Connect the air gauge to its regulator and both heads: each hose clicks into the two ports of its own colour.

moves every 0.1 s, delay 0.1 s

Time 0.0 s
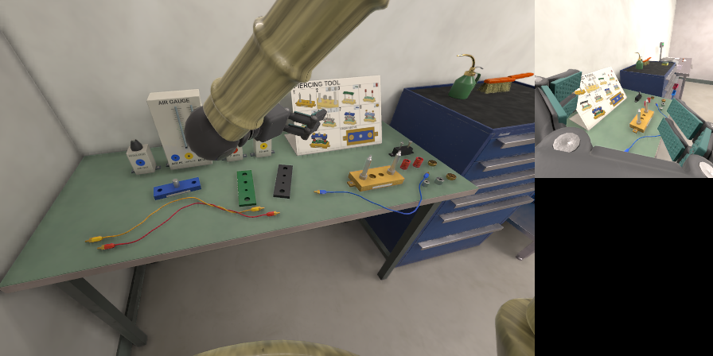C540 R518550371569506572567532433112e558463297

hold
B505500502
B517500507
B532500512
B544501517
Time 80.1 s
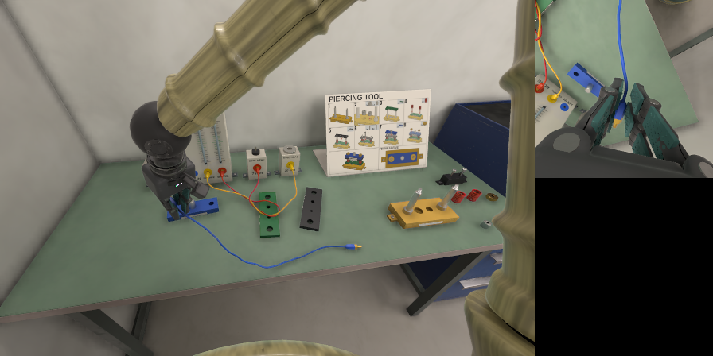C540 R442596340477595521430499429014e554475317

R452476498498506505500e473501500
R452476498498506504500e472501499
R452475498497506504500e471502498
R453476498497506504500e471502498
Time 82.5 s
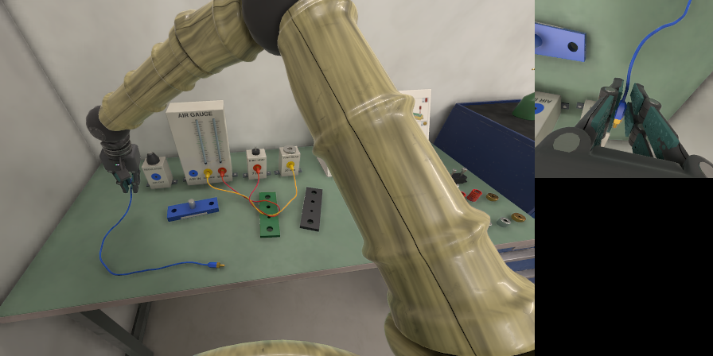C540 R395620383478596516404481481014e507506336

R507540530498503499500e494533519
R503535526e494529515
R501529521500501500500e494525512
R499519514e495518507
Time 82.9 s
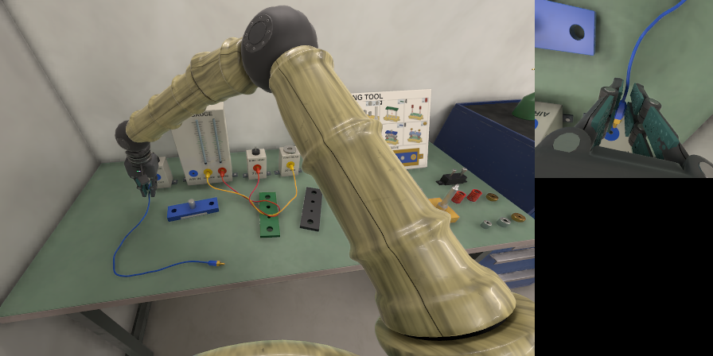C540 R398639397481597513403483486014e504524347

R499511509e497510503
Re498504501
R500500501
hold
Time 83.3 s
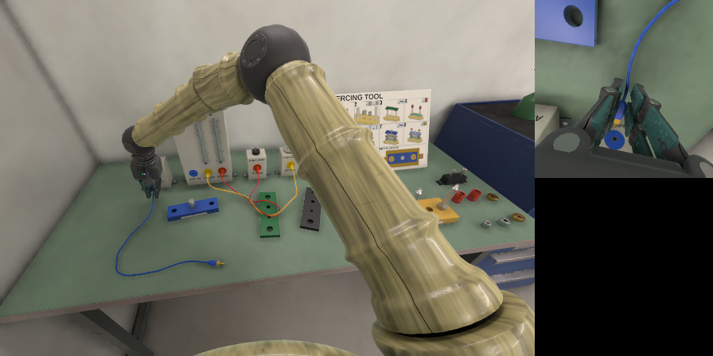C540 R397641399481597513403483486014e503527348

hold
R497497504497500500500
R495494507494500499500
R495495509494499499500
R495496509495499499500
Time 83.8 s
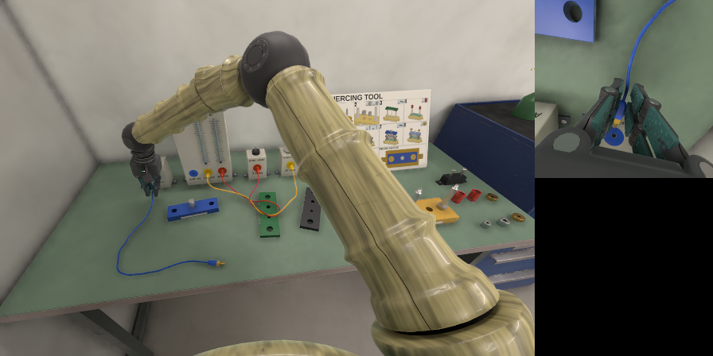C540 R396640401481598509402483487014e504530349

R497497508497500500500
R498499507499500500500
R499499506
R499500505
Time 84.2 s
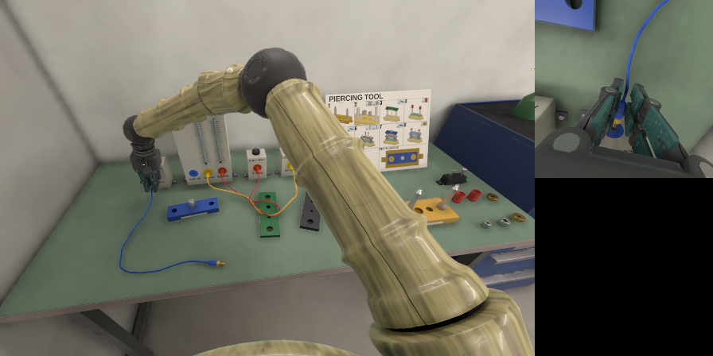C540 R395639405482598504402483487014e503536351

R499500506
R499499508
R498500507
R499500506
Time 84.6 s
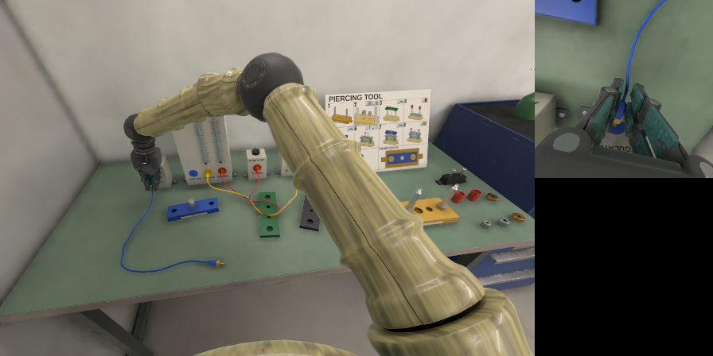C540 R395639407483598503402483487014e502538352

hold
hold
R498500508
R498500512502500501500
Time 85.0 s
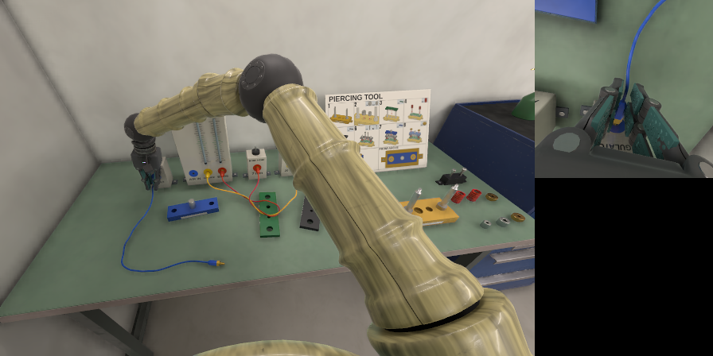C540 R395639408483598503402483487014e502538352

R498500515503500501500e500505502
R497500517e500506502
R497500518504499501500e500504501
R497500518e500503501
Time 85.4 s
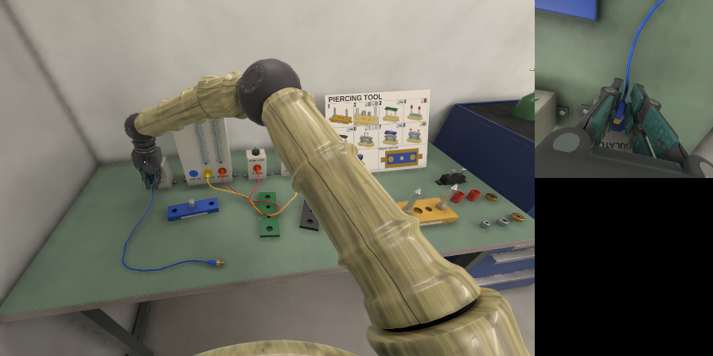C540 R394639409483599503402484488014e501540353

Re500501500
hold
hold
hold
R499499507502500501500
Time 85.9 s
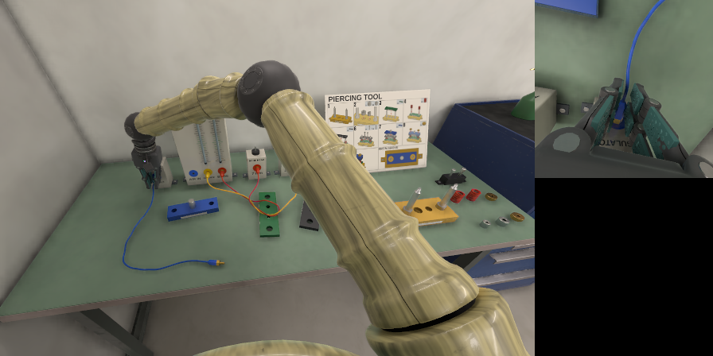C540 R394639410483599504402484487014e501540353

R500499500501500500500
R500499498
hold
hold
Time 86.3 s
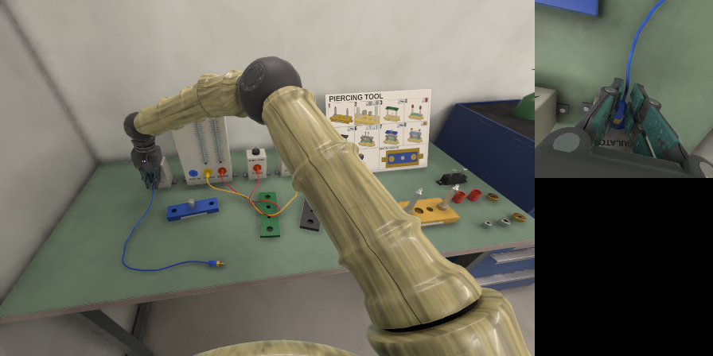C540 R395639408483599504402484487014e502539352

R500499499500500500519
hold
hold
hold
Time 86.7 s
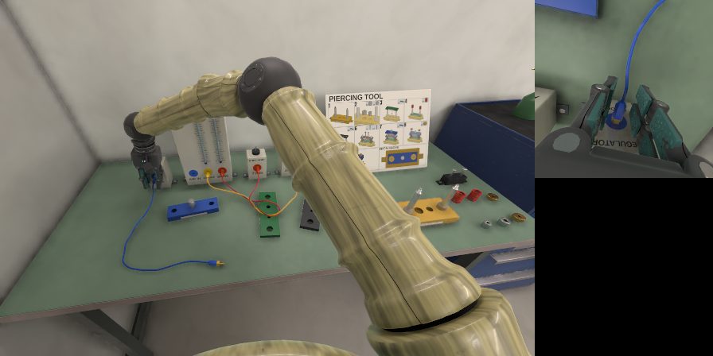C540 R395639408483599503402484487034e502539352

hold
hold
hold
R501495495
R502490490
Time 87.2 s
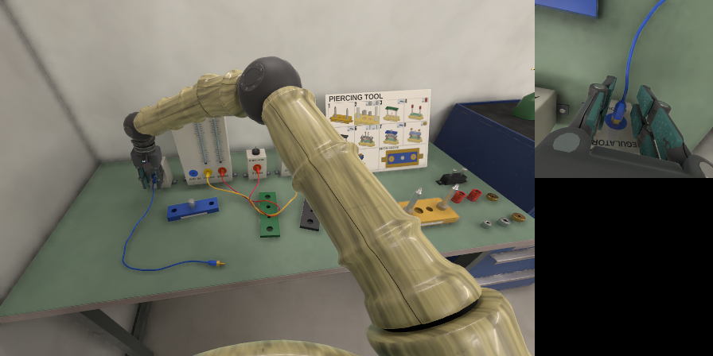C540 R395638408483599504402484487034e502538351

R507483481500502500500
R512479472500505500500
R516481470501510501500e517459488
R519487471502514502500
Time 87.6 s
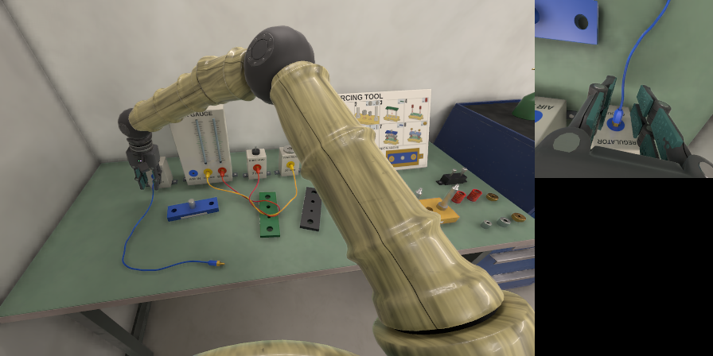C540 R399631397483598506402483495034e507523347

R519492475503516504500
R517495478505516505500
R517496479506516506500
R518497479505515506500
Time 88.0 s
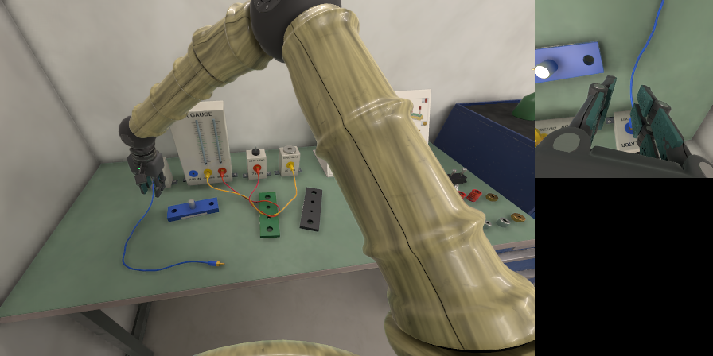C540 R406628388479596517404476514033e509509339

R521498479503516507500
R522500478500517506500e495471468
R522500477497517505500e498478474
R523500477495516504500e500481478
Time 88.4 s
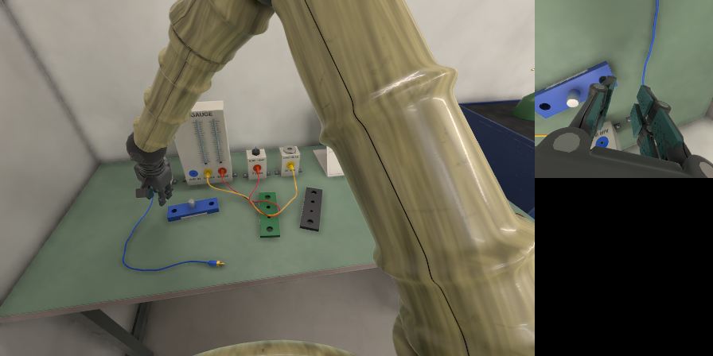C540 R416628377474593526415465540034e506490321

R522500477494516503500e505484484
R522500477494517503500e506486486
R523501477495517503500e506485485
R523500476495517503500e507486487
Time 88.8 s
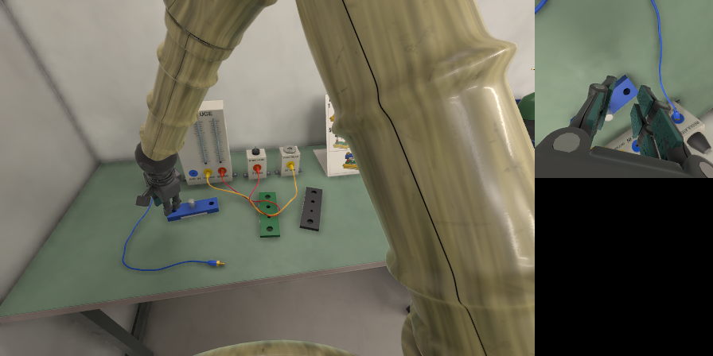C540 R425628368475594525428465560034e507485314

R522501476494517503500
R522501477494517503500e505488485
R522503477494516501500e507491490
R521504478493516499500e506493494
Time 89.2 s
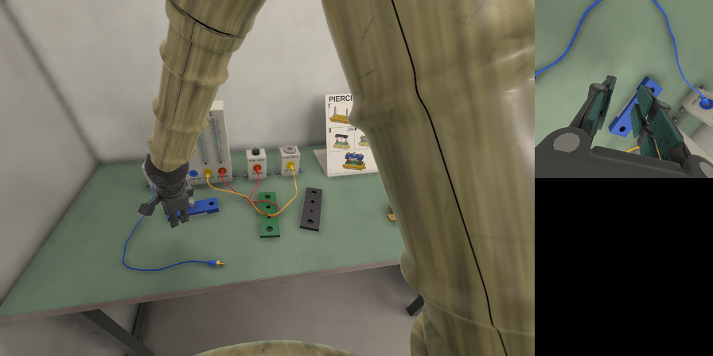C540 R436629356477595523450468581034e510478306

R520505480492515496500e504496497
R518506481491514493500e503499500
R516507481491514492500
R517508482491514492500
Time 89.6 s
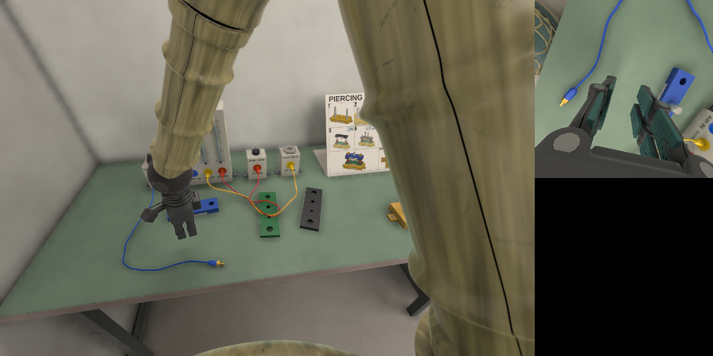C540 R444631348489598515469482593034e510476305

R518510482493515493500e497503504
R518513481494515494500e498504506
R518515480496513496500e500505507
R517516482498510498500e498504504
